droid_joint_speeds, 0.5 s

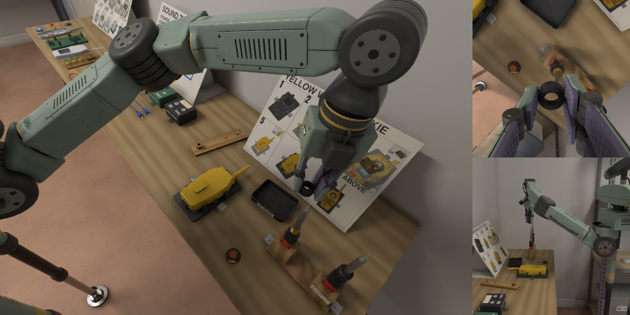R joints 14 119 84 66 65 107 -119, 582 -446 1068, -1 1 -100, 56 -83 -1, 26. Torso joints 604. Base. Camera 298 -490 1407, 54 39 -75, 64 -76 6

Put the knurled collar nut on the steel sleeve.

[0.10, 0.00, 0.06, -0.07, 0.01, -0.01, -0.16, 1.00, 0.000, 0.000, 0.000, 0.000]
